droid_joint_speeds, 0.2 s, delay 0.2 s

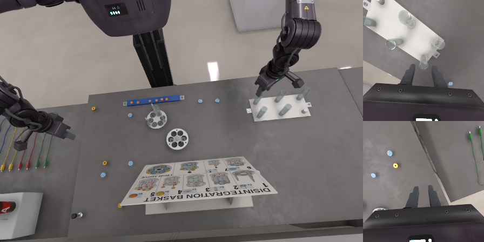R joints 109 68 -123 110 -73 1 -24, 421 -338 157, 0 0 -100, -44 -90 0, 23. L joints 104 92 -122 107 -73 -6 -50, 346 465 116, 0 0 -100, 44 -90 0, 40. Torso joints 815. Base. Camera 716 123 790, -40 -2 -92, 14 99 -9

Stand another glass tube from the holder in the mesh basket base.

[0.00, 0.00, 0.00, 0.00, 0.00, 0.00, 0.00, 0.79, -0.17, -0.06, -0.10, -0.04, 0.28, -0.04, -0.01, 0.63, 0.000, 0.000, 0.000, 0.00]
